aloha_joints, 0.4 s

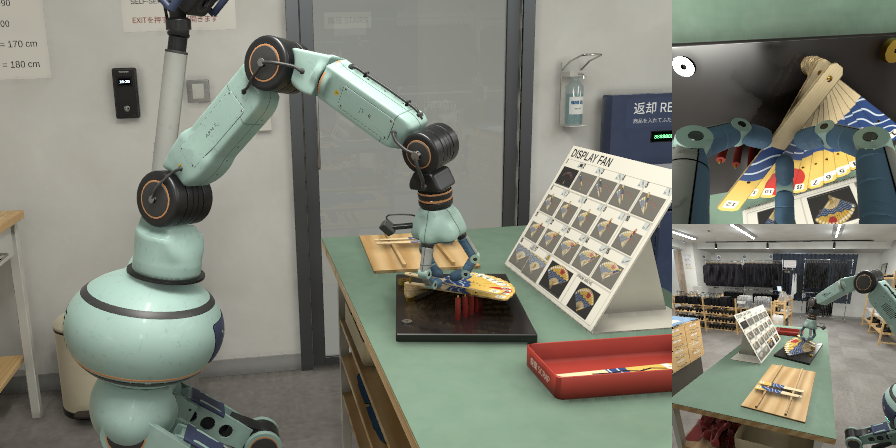R joints 39 30 82 20 59 -93, 457 -318 64, 13 12 -98, 70 69 18, 23, tips 0 -21 132, 16 10 132, -16 10 132. Torso joints 163. Base. Camera 115 -1495 452, 12 97 -22, 99 -13 -3
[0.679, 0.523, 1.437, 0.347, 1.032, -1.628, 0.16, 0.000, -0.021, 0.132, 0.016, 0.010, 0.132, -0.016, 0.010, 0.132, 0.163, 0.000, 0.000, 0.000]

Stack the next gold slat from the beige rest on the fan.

[0.677, 0.526, 1.441, 0.349, 1.024, -1.628, 0.06, 0.000, -0.019, 0.131, 0.014, 0.009, 0.131, -0.015, 0.009, 0.130, 0.163, 0.000, 0.000, 0.000]
